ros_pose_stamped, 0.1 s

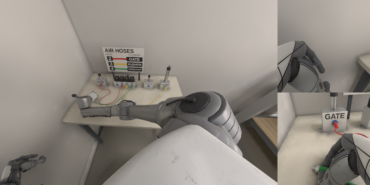R 818 -69 803, 54 23 -81, 39 -92 0, 2, tips 17 37 122, 19 63 123, 7 47 80, -11 44 71. L 503 274 910, 37 -44 -82, -77 -64 0, 10, tips 17 -32 122, 18 -70 124, 7 -47 80, -11 -44 71. Base. Head -41 47. Camera 113 -51 1475, 51 -45 -74, -66 -75 0
right_pose: {position: {x: 0.8177, y: -0.0688, z: 0.8034}, orientation: {x: -0.931, y: -0.190, z: -0.305, w: 0.060}}
right_gripper: {position: 0.0017}
right_thumb: {thumb_x: 0.0175, thumb_y: 0.0370, thumb_z: 0.1218}
right_index: {index_x: 0.0189, index_y: 0.0631, index_z: 0.1235}
right_middle: {middle_x: 0.0071, middle_y: 0.0466, middle_z: 0.0798}
right_ring: {ring_x: -0.0107, ring_y: 0.0438, ring_z: 0.0712}
left_pose: {position: {x: 0.5033, y: 0.2738, z: 0.9097}, orientation: {x: 0.864, y: -0.402, z: 0.273, w: 0.130}}
left_gripper: {position: 0.0101}
left_thumb: {thumb_x: 0.0166, thumb_y: -0.0318, thumb_z: 0.1222}
left_index: {index_x: 0.0182, index_y: -0.0696, index_z: 0.1238}
left_middle: {middle_x: 0.0067, middle_y: -0.0467, middle_z: 0.0798}
left_ring: {ring_x: -0.0108, ring_y: -0.0437, ring_z: 0.0709}
base: {forward: 0.0000, left: 0.0000, turn_left: 0.000}
head: {pan: -0.720, tilt: 0.825}

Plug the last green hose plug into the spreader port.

right_pose: {position: {x: 0.8177, y: -0.0696, z: 0.8005}, orientation: {x: -0.932, y: -0.189, z: -0.303, w: 0.060}}
right_gripper: {position: 0.0000}
right_thumb: {thumb_x: 0.0205, thumb_y: 0.0609, thumb_z: 0.1108}
right_index: {index_x: 0.0239, index_y: 0.0401, index_z: 0.1085}
right_middle: {middle_x: 0.0071, middle_y: 0.0466, middle_z: 0.0758}
right_ring: {ring_x: -0.0106, ring_y: 0.0438, ring_z: 0.0686}
left_pose: {position: {x: 0.5036, y: 0.2740, z: 0.9096}, orientation: {x: 0.864, y: -0.402, z: 0.273, w: 0.129}}
left_gripper: {position: 0.0106}
left_thumb: {thumb_x: 0.0166, thumb_y: -0.0314, thumb_z: 0.1226}
left_index: {index_x: 0.0183, index_y: -0.0701, index_z: 0.1239}
left_middle: {middle_x: 0.0067, middle_y: -0.0468, middle_z: 0.0800}
left_ring: {ring_x: -0.0108, ring_y: -0.0445, ring_z: 0.0702}
head: {pan: -0.718, tilt: 0.825}
